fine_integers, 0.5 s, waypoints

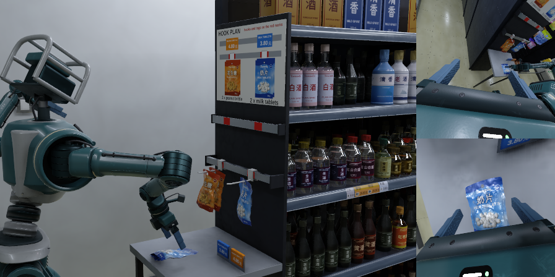R 419 -151 65, 42 -1 -91, -2 -100 0, 110. L 184 466 484, 76 -43 -49, -32 -90 29, 110. Base. Camera -232 -1504 649, 50 85 -15, 86 -50 0
41904,-15090,6497,30647,-224,6664,11000,18389,46629,48422,23910,-2060,12858,11000,0,0,0

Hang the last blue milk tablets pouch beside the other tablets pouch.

42303,-14950,5173,30619,-379,6681,11000,18386,46621,48447,23908,-2063,12855,11000,-6,-8,0
